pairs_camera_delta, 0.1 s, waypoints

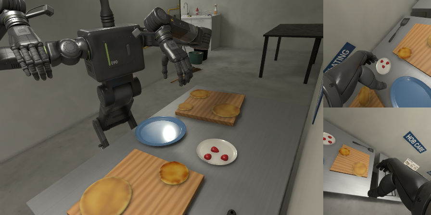R -359 -109 609, 12 89 43, 62 28 -74, 80, tips 15 0 124, 21 94 126, 4 95 125, -12 95 122, -28 97 106. L 45 -108 750, 6 86 50, -62 -36 69, 80, tips 15 0 124, 21 -94 126, 4 -95 125, -12 -95 122, -28 -97 106. Base. Camera 579, -8 -88 -47

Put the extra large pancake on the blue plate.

R: position x=+10 y=+26 z=+4 rotation rx=-1.1 ry=-0.4 rz=-1.2 grip=-29 thumb thumb_x=+0 thumb_y=+17 thumb_z=+0 index index_x=+0 index_y=-15 index_z=+0 middle middle_x=+0 middle_y=-15 middle_z=+0 ring ring_x=+0 ring_y=-15 ring_z=+0 little little_x=+0 little_y=-12 little_z=+4 | L: position x=+24 y=+6 z=+15 rotation rx=+1.6 ry=-2.1 rz=+0.5 grip=-29 thumb thumb_x=+0 thumb_y=-17 thumb_z=+0 index index_x=+0 index_y=+15 index_z=+0 middle middle_x=+0 middle_y=+15 middle_z=+0 ring ring_x=+0 ring_y=+15 ring_z=+0 little little_x=+0 little_y=+12 little_z=+4 | base forward=+0 left=+0 turn_left=+0.0
